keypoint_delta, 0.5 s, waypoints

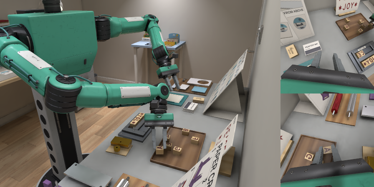R 57 512 654, -2 77 -63, -100 0 3, 27. L 167 438 1037, 32 77 -55, -87 0 -50, 38. Base. Camera 562, -1 41 91, 100 3 0

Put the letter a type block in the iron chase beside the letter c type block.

R442466540558502539618501514 L500500500 B500500500
